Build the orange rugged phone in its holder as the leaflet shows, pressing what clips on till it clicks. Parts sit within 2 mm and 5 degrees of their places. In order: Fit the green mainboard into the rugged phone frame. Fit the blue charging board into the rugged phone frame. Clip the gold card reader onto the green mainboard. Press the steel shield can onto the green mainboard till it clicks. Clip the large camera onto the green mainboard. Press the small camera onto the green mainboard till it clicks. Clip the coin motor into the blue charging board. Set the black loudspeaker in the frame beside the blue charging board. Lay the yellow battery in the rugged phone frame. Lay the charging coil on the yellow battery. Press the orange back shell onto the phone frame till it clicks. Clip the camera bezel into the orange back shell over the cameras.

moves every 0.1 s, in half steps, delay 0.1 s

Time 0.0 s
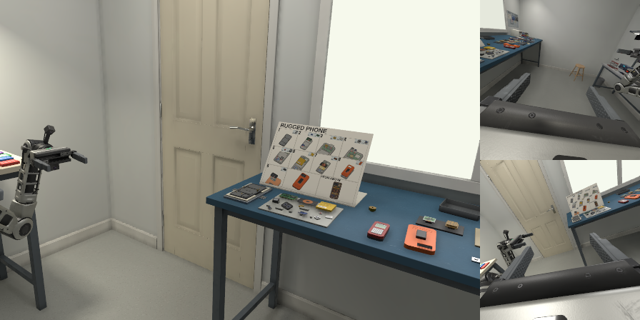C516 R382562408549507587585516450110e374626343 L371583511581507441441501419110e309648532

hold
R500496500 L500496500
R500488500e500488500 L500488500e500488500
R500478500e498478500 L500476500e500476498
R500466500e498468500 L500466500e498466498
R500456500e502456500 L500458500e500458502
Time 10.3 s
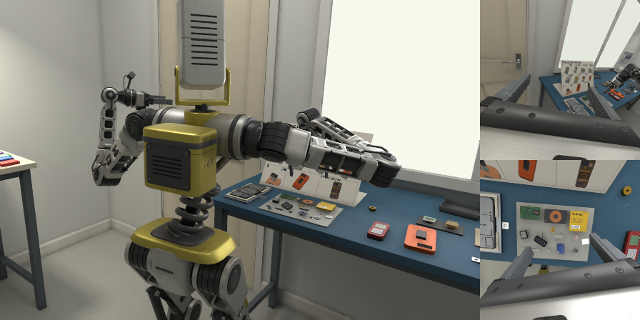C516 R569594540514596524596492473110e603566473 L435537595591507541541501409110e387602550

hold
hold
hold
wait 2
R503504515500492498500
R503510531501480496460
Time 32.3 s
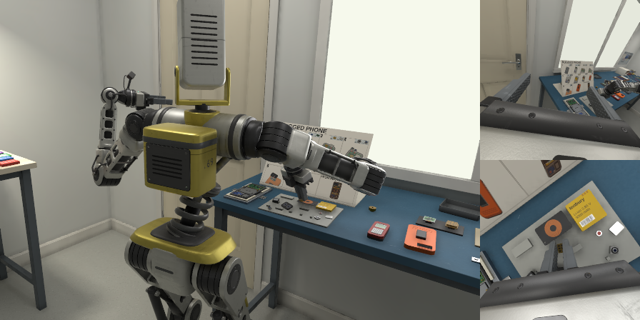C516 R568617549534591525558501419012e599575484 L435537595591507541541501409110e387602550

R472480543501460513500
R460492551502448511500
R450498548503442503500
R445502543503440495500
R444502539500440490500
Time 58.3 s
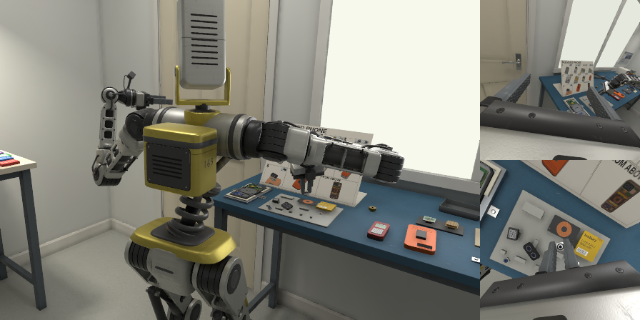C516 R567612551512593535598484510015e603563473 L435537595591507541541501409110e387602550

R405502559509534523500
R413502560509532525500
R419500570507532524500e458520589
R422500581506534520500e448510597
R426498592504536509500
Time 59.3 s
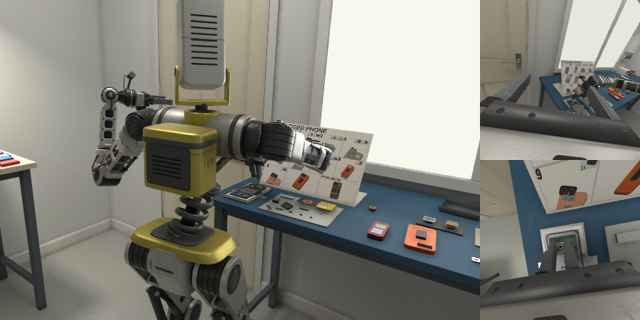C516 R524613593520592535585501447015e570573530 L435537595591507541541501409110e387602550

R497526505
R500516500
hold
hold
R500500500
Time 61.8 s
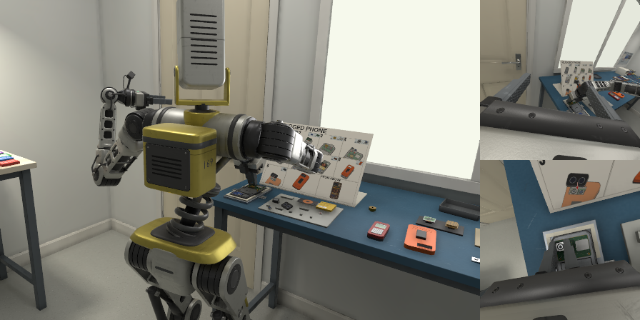C516 R523621596524590536583500444015e565577532 L435537594591507541541502409110e387602550

R503526503
R502518502
R502510500
R500502498
R500500498
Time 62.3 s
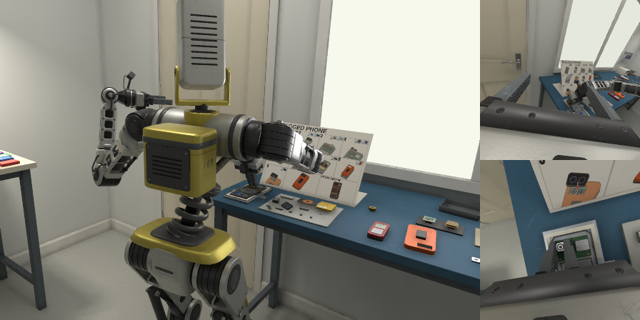C516 R523622596524591535583500444015e565577532 L435537595591507541541501409110e387602550

hold
R500500500
hold
R500500500500500500510
R500500500500500500505
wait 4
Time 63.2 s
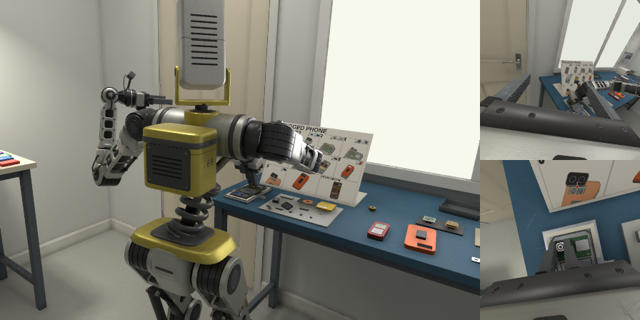C516 R523621596524591535583500444020e565577532 L435537595591507541541501409110e387602550

hold
hold
R500492500
R500484500
R500486500495500503500
R498492500490500508500
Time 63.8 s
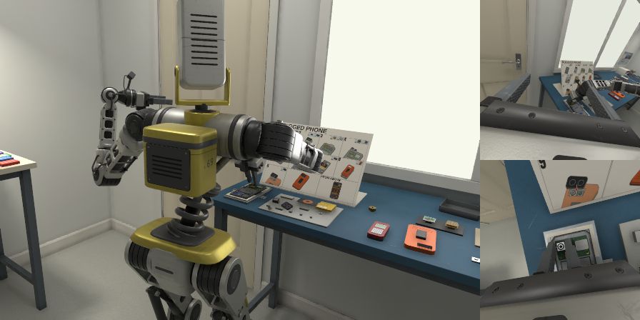C516 R523619596524591534583500444020e565576532 L435537595591507541541501409110e387602550

R498496498480500516500
R499500496469500520500
R498504498466500523500
R497504497466500523500
R498502498474500517500
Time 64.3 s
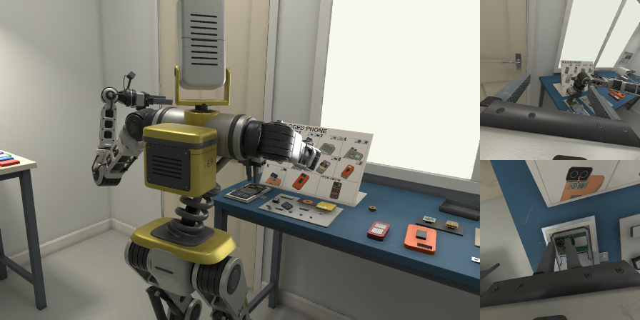C516 R522619595507599511583500444020e564574534 L435537595591507541541501409110e387602550

R498500498485500511480
hold
R500500500498500502500
hold
R500500500
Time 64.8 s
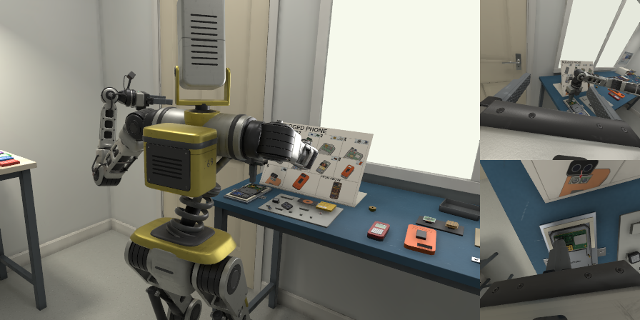C516 R522619595500600500583500444000e561574535 L435537595591507541541501409110e387602550

R500506500
R502512500
R502518500
R500520500
R500526500
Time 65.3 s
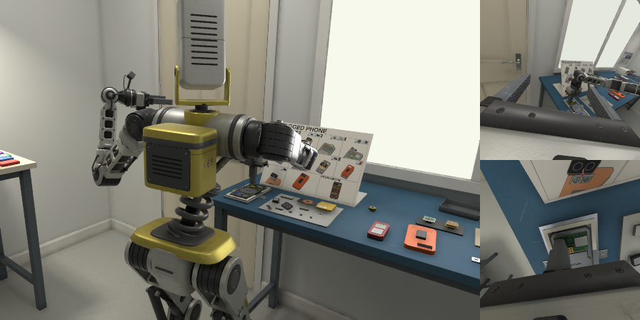C516 R522621595500600500583500444000e561574535 L435537594591507541541501409110e387602550

R500534500
R500538500
hold
R500534498
R500526498
R500516500
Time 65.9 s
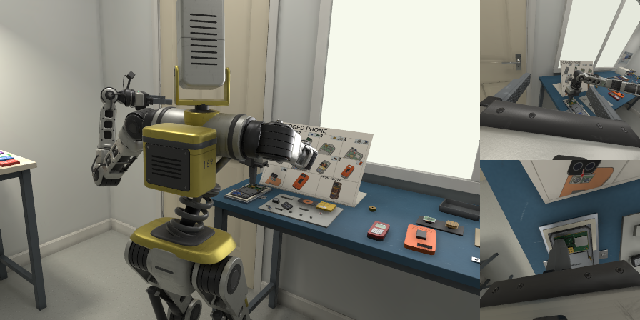C516 R522621595500600501583500444000e561574535 L435537594591507541541502409110e387602550

R500506500
R500504500
hold
R500504500
hold
R500502500
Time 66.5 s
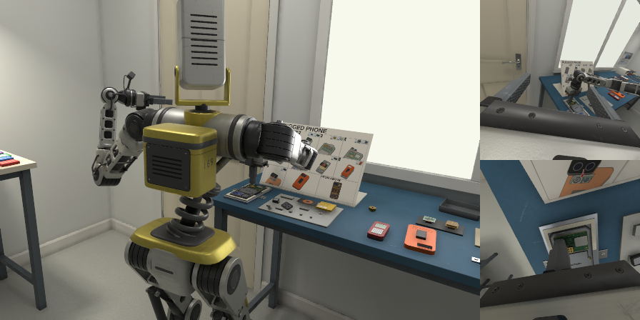C516 R522621595500600500583500444000e561574535 L435537595591507541541501409110e386602550

R500494500
R500482498
R501466494504498499500
R503458486510494500515
R510464463520484500500
R518476438529472498500
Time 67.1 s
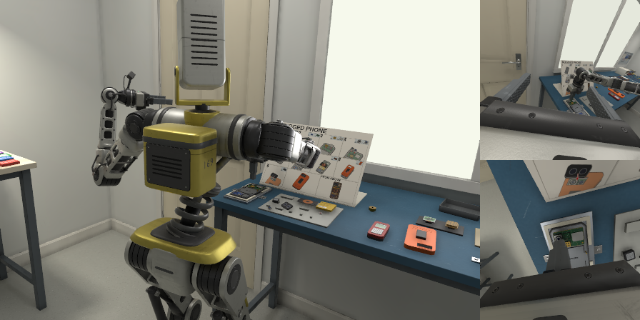C516 R522615594500600504584502446000e564572534 L435537595591507541541501409110e387602550

R523488413532462495500
R527496397527454490500
R528502394509448488500
R528504400490448488500
R529506398474450488500
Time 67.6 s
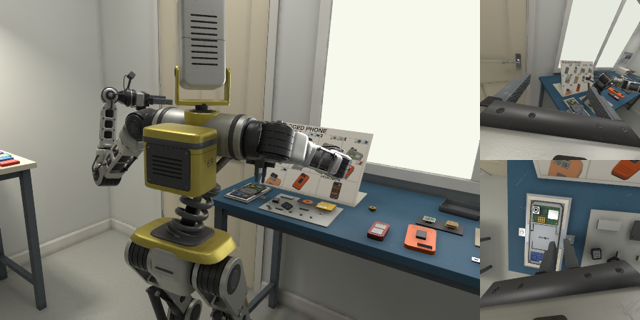C516 R529611570500596527598505482015e586575514 L435537594591507541541501409110e387602550

R528506392465450490500
R525512397468456495500e531472460
R518518410474466498500e527478461
R511528441484480500500
R504538474494492501500
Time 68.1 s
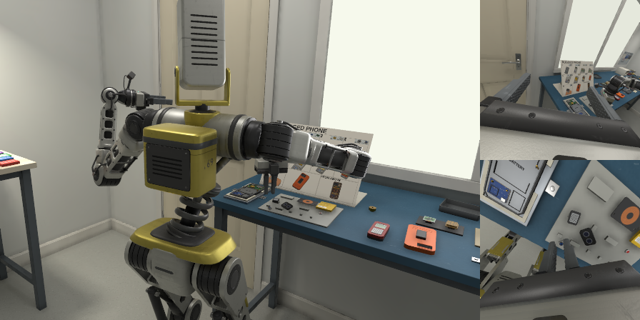C516 R536614541500600501597499525015e596570500 L435537595591507541541501409110e387602550

R501534494
R500524500
R500512502
R500504502
hold
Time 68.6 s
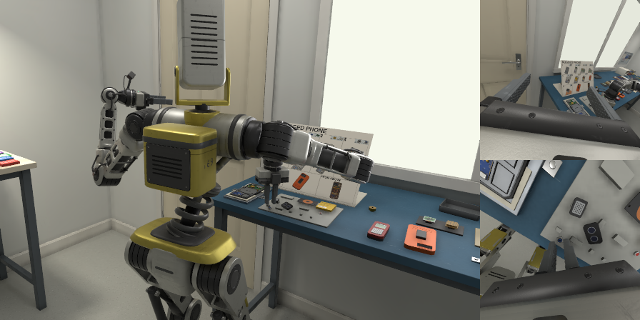C516 R536621539500600500596500527015e595573499 L435537595591507541541501409110e387602550

hold
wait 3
R500502500500492500500
R500504500500488500500
R500512500500492500500
R500520500
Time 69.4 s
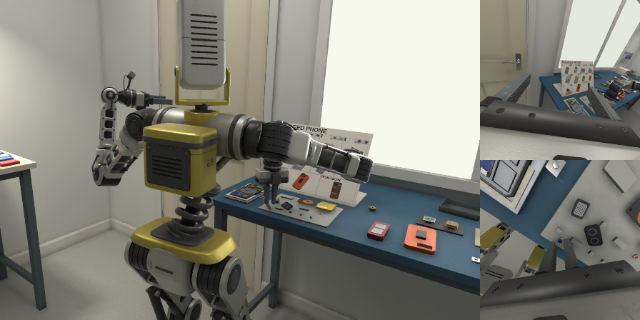C516 R536621540500600500595500531015e595573499 L435537595591507541541501409110e387602550

R500520500
R502514500
hold
R500502500
hold
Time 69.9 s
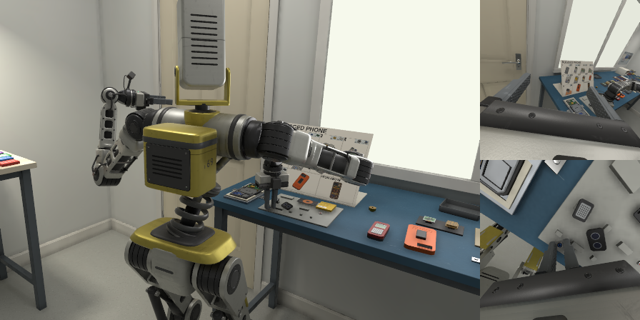C516 R536625540500600500595500532015e595574498 L435537595591507541541501409110e387602550

hold
R500500500500500500485
hold
hold
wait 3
R500490500
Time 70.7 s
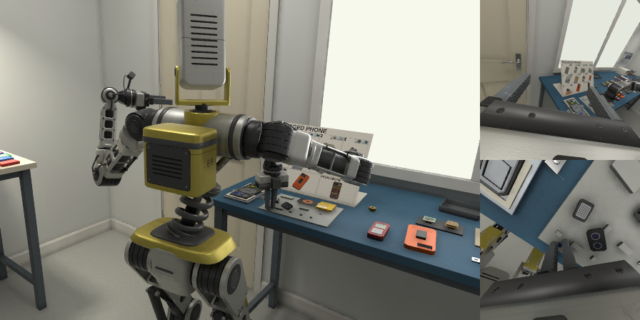C516 R536625540500600500595500532011e595575498 L435537595591507541541501409110e387602550

R500478500
R500462500
R499450506500498500500
R497452532508494500500
R494462564517486498500
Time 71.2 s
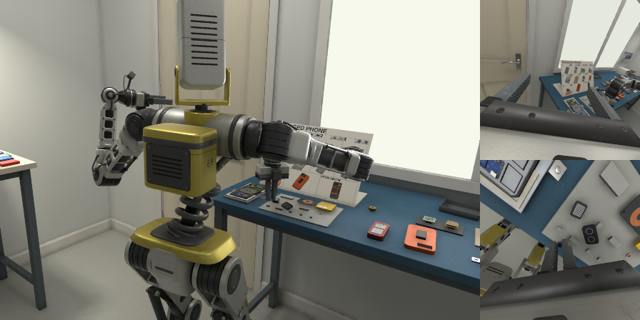C516 R536616541500600501594500534011e595571500 L435537595591507541541501409110e387602550

R488476590526476495500
R480490600530468494500
R476498597522462495500
R477500595510460494500
R477502602491460494500
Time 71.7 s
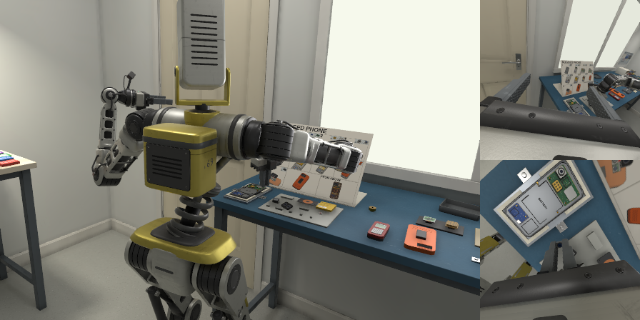C516 R531612566501598521581487557011e590569511 L435537595591507541541501409110e387602550

R478504606477460495500
R480506598474464498500
R484512580476472499500
R491524549486482499500
R495534523496492499500
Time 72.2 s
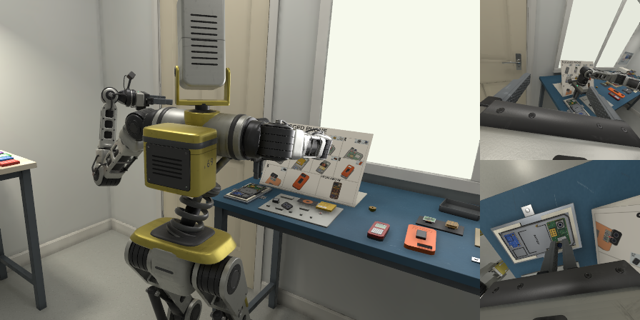C516 R526614591500600501559500581011e572564532 L435537595591507541541501409110e387602550

R498530508
R500520500
R500512498
hold
hold
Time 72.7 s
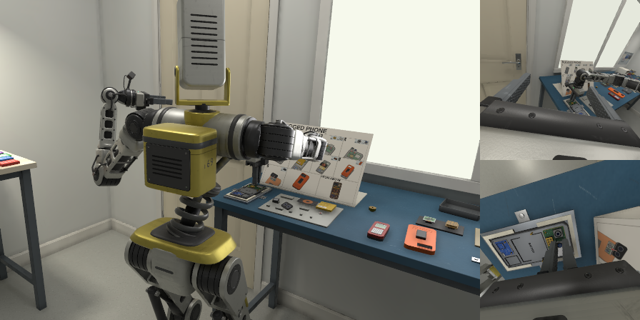C516 R526620592500600501557500582011e568566534 L435537595591507541541501409110e387602550

hold
R500500500500498500500
hold
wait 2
R502504502
R502510502500498500500
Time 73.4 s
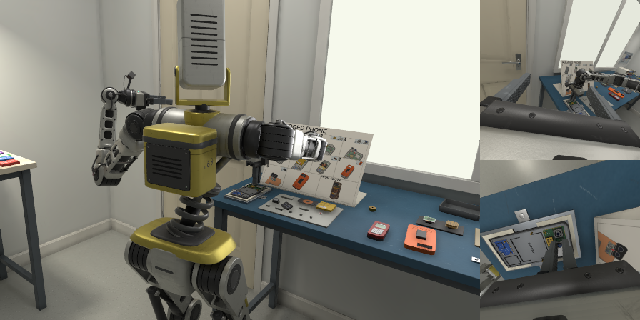C516 R526620593500600501556500583011e568566534 L435537595591507541541501409110e387602550

R500512500
R498510500
R500506500
hold
hold
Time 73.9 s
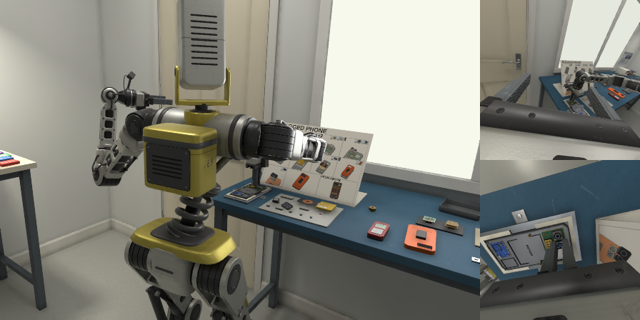C516 R526622593500600501555500583011e568567533 L435537595591507541541501409110e387602550

hold
R500500500500500500510
R500500500500500500505
hold
hold
hold
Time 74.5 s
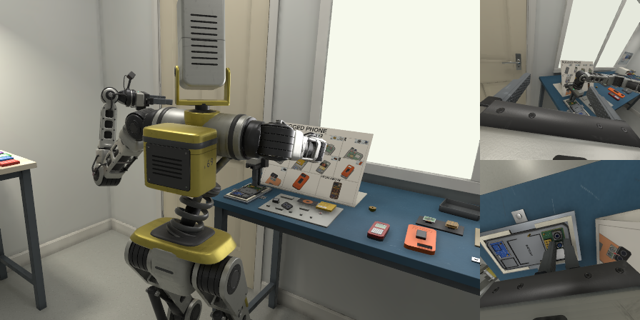C516 R526622593500600501555500583016e568567533 L435537595591507541541501409110e387602550

hold
R500492500
R500484500
R500486498
R500494498498500500500
hold
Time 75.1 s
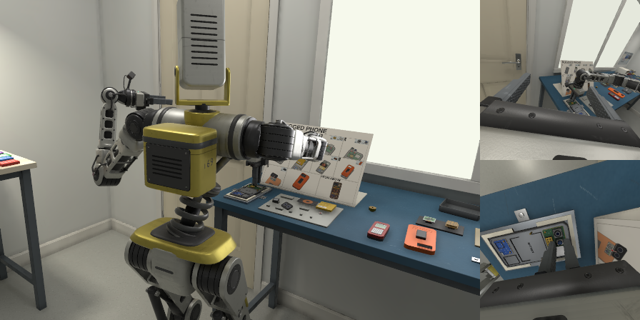C516 R526620592500600500555500583016e568566533 L435537595591507541541501409110e387602550

hold
hold
R500500500500500500484
hold
hold
hold
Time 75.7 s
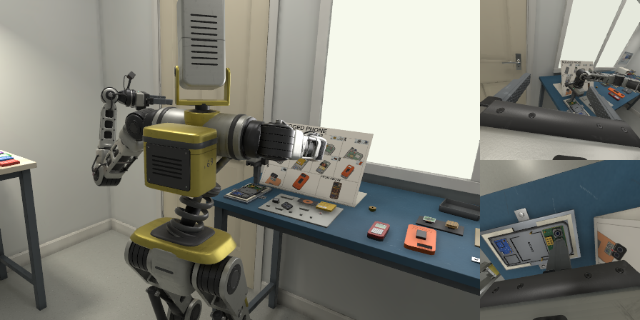C516 R526620592500600500555500583000e568566534 L435537595591507541541501409110e387602550

R500502500
R500508500
R500514500
R500520500
R500522500
R500532498
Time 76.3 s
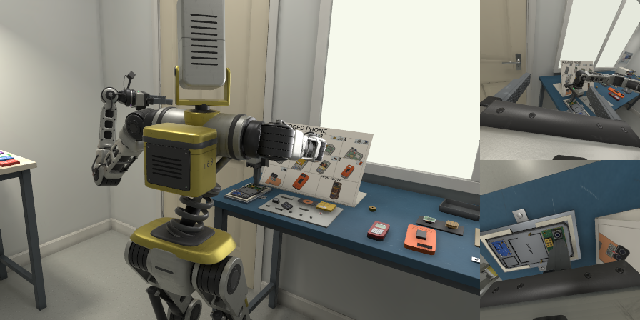C516 R526621592500600500555500583000e568567534 L435537594591507541541501409110e387602550

R500536500
R500538498
R500536498
R500530498
R500520498
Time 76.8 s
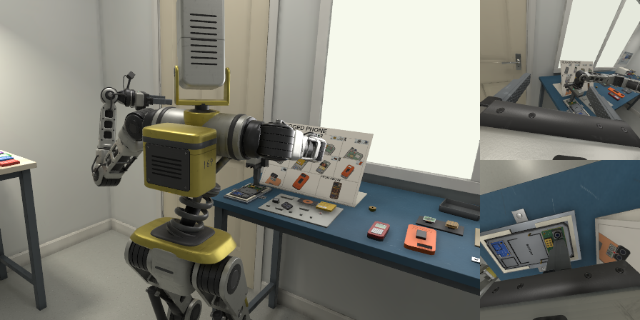C516 R526621592500600501555499583000e568567534 L435537594591507541541502409110e387602550

R500508500
R500504500
R500502500
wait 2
R500494500
R500482498
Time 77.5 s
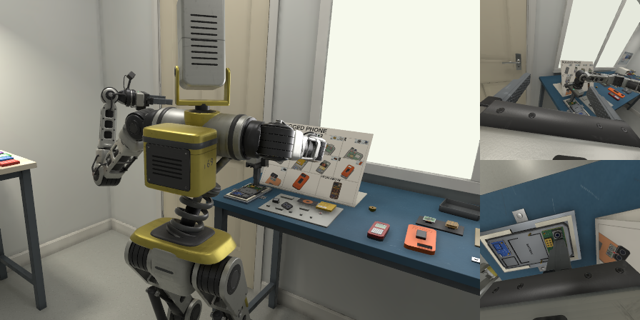C516 R526621592500600500555500583000e568567534 L435537595591507541541501409110e386602550

R503466497504502501500
R508456492510506500500
R528462474525514499500
R548474451539524500520
R562484432542532503500
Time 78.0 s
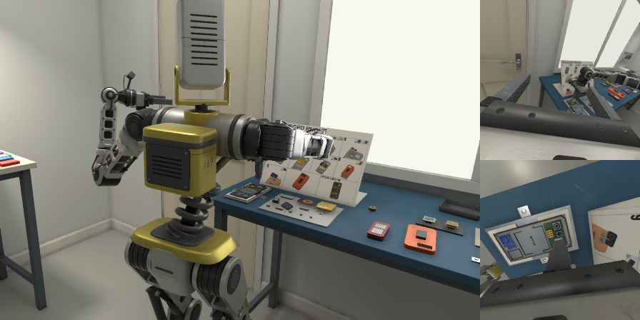C516 R530612588501599514562489578000e581564524 L435537595591507541541501409110e387602550

R571488420540538505500
R576494417528540504500
R579498419514542503500
R584500428503542505500
R587502431497542505500
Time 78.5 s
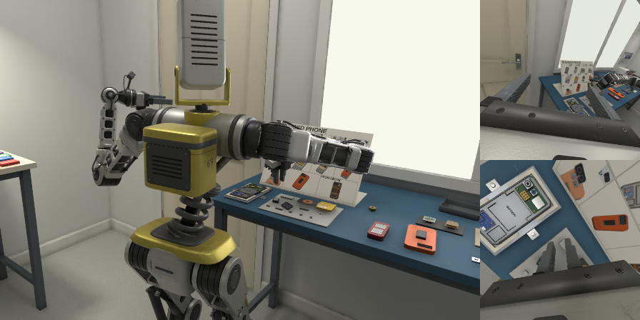C516 R549610569508592538584473548020e597566499 L435537595591507541541501409110e387602550

R588504427484542509500
R585508421470540514500
R578508409463540518500
R567510400462540522500
R552514415471534518500
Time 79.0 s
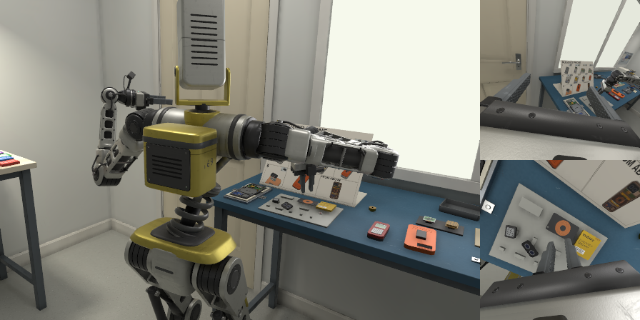C516 R572611547509598517598489514020e603561475 L435537595591507541541501409110e387602550

R534520438481524512500
R518530465488512506500
R507538487
R502532498500500500500
R500522502
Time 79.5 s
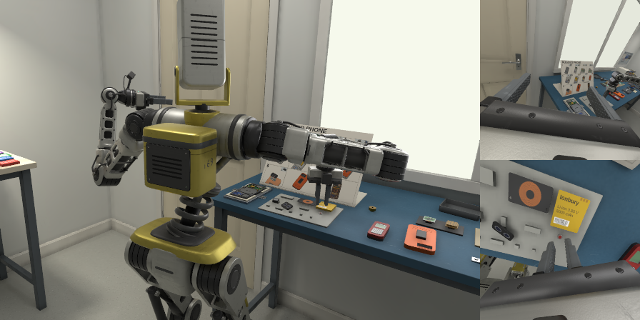C516 R581618532500600500600500496020e603560464 L435537595591507541541501409110e387602550

hold
hold
R500500500
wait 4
R500504500
R500510500
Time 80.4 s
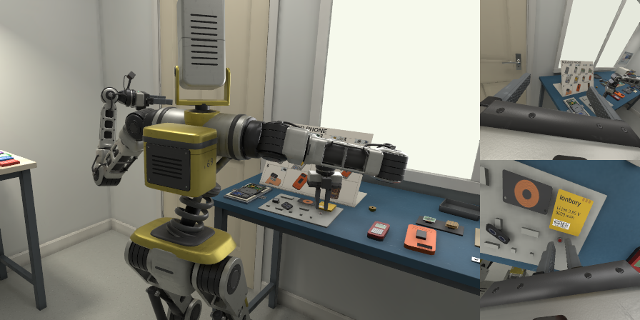C516 R581621532500600500600500496020e603560464 L435537595591507541541501409110e387602550

R498516500
R500520500
R500516500
R500512500
hold
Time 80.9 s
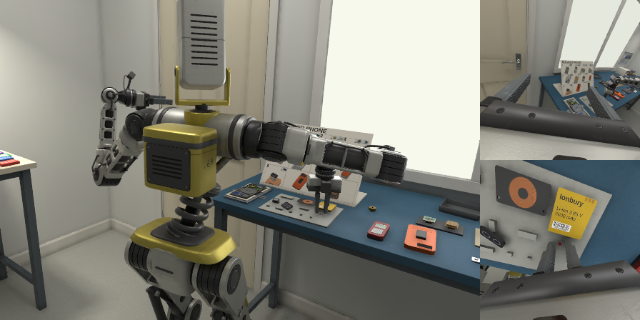C516 R581625532500600500600500496020e603561464 L435537595591507541541501409110e387602550

hold
R500500502500500500480
hold
R500500500
hold
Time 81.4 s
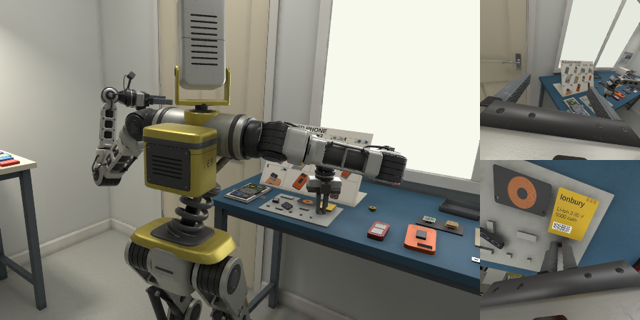C516 R581625533500600500600500496010e603562464 L435537595591507541541501409110e387602550

hold
hold
R500490500
R500476500
R500460500
R497448503502500498500
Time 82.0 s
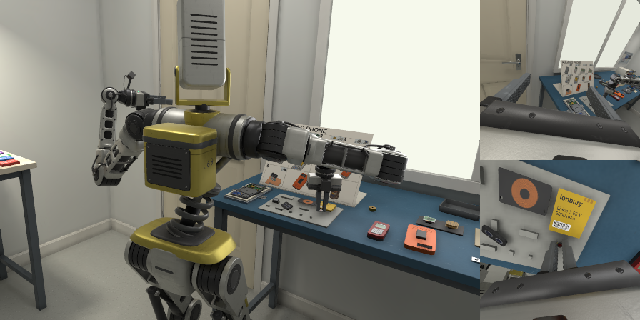C516 R581622532500600500600500496010e603561464 L435537595591507541541501409110e387602550

R489450520510500492500
R478460544520498486500e502496527
R452478575533494483500e500506553
R425490596541490482500
R401496595537488490500
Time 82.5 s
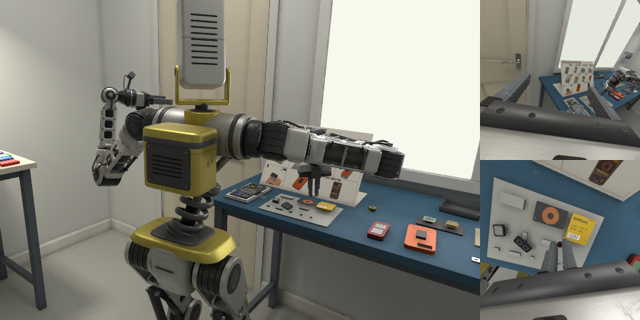C516 R570611548512596523599488499010e603562475 L435537595591507541541501409110e387602550

R384498581529488500500
R372500558517488508500
R369500536506488512500
R372502521495488513500e453522600
R379504512485488511500e445514600
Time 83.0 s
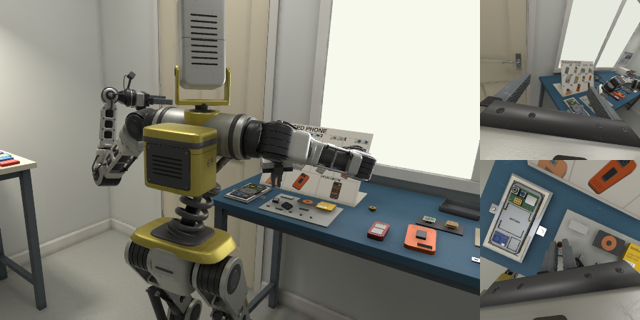C516 R536611562503593536599494509010e594571503 L435537595591507541541501409110e387602550

R384502513470490508500
R390502516458490503500
R401504523457490499500
R418512527466492497500e412474581
R451524520482496498500e447478546
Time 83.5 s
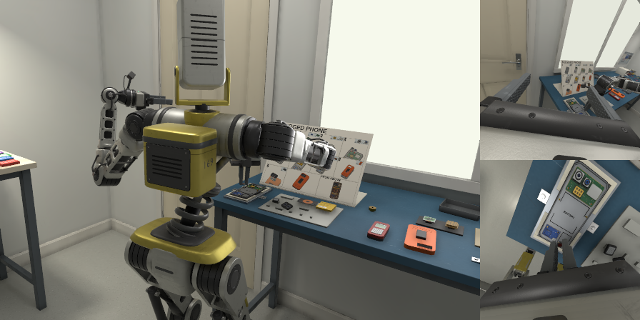C516 R509613567499600505598500518010e575572527 L435537595591507541541501409110e387602550

R479532512494498501500
R493530503
R498522500
R500512500
hold
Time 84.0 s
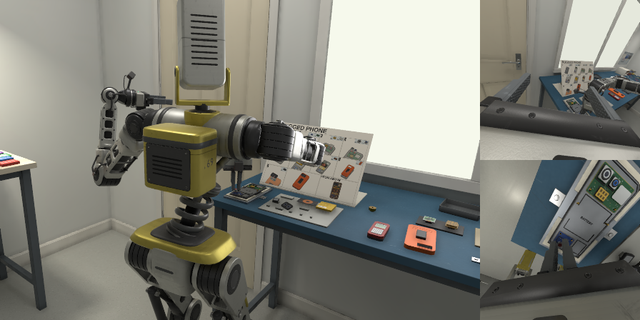C516 R505619569500600500598501519010e567571533 L435537595591507541541501409110e387602550

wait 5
R500502500
R500506500
R500510500
R500514500500502500500
R500512500
